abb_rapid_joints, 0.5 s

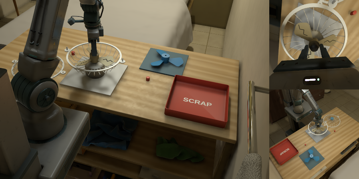R joints 25 22 26 116 -14 44 -105, 499 -26 142, 1 0 -100, 91 41 1, 40. Torso joints 500. Base. Camera -529 -448 816, 76 17 -63, 24 -97 4
MoveAbsJ [24.9,22.3,25.7,115.7,-13.7,44.2,-104.9], vmax, fine, tool0;
g_MoveTo 40.1;
Set_torso [499.6];
Set_base [0.0,0.0,0.0];

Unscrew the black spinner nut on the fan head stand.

MoveAbsJ [11.6,20.7,9.9,115.9,-5.4,43.0,-42.5], vmax, fine, tool0;
